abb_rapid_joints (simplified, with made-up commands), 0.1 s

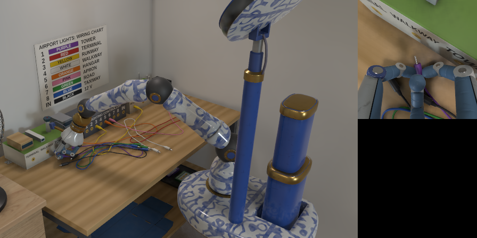R joints -30 46 -16 75 34 38 87, 671 275 7, 34 30 -89, 8 -96 -28, 16, tips 0 -11 133, 14 10 132, 18 -10 95. Torso joints 393. Base. Camera -513 1217 960, 49 -74 -46, -82 -57 4
MoveAbsJ [-30.4,46.3,-16.0,75.1,33.5,38.2,87.1], v10, fine, tool0;
g_MoveTo 16.1;
Set_thumb [0.0,-10.8,132.7];
Set_index [13.5,9.9,131.5];
Set_middle [17.8,-10.3,95.0];
Set_torso [393.1];
Set_base [0.0,0.0,0.0];

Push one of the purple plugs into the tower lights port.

MoveAbsJ [-27.2,43.1,-13.6,76.1,32.3,43.1,79.9], v200, fine, tool0;
g_MoveTo 16.4;
Set_thumb [0.0,-12.8,132.7];
Set_index [15.5,11.0,131.5];
Set_middle [15.8,-9.3,96.0];
Set_base [0.0,0.1,0.0];
